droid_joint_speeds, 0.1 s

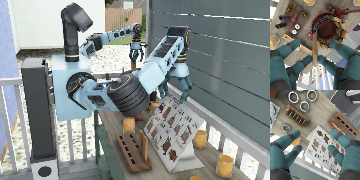R joints 134 71 -102 107 -67 114 91, 388 -332 435, 0 0 -100, -62 79 0, 57, tips 19 -37 131, 19 37 132, -19 36 131, -19 -36 131. L joints 121 57 -108 60 -79 105 -143, 520 466 391, 1 0 -100, -82 -57 0, 57, tips 19 37 131, 19 -37 131, -19 -12 130, -19 12 130. Torso joints 756. Base. Camera -13 -1028 742, 31 89 -34, 94 -33 2

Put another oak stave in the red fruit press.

[0.00, 0.00, 0.00, 0.00, 0.00, 0.00, 0.00, 0.49, 0.000, 0.000, 0.000, 0.000, 0.000, 0.000, 0.000, 0.000, 0.000, 0.000, 0.000, 0.000, 0.00, 0.00, 0.00, 0.00, 0.00, 0.00, 0.00, 0.49, 0.000, 0.000, 0.000, 0.000, 0.000, 0.000, 0.000, 0.000, 0.000, 0.000, 0.000, 0.000, 0.000, 0.000, 0.000, 0.00]
